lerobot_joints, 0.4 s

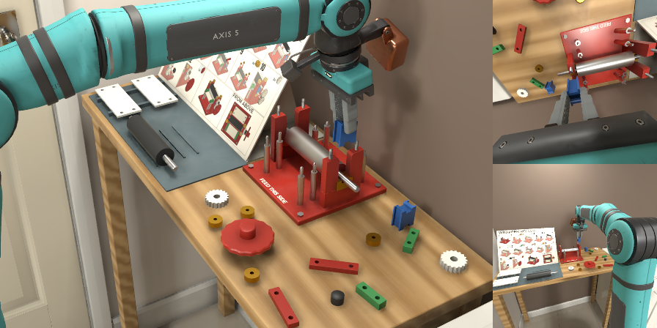R joints 11 6 85 1 79 -5, 741 -132 177, 17 -1 -99, 10 99 0, 20. Base. Camera -31 -902 837, 49 66 -57, 81 -59 0
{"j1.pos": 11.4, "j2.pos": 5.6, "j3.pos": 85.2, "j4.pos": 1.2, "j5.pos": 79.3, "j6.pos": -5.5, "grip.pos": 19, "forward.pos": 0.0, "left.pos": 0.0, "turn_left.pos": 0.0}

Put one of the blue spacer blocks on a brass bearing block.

{"j1.pos": 11.3, "j2.pos": 5.4, "j3.pos": 87.4, "j4.pos": 1.0, "j5.pos": 77.2, "j6.pos": -5.1, "grip.pos": 8, "forward.pos": 0.0, "left.pos": -0.2, "turn_left.pos": 0.0}
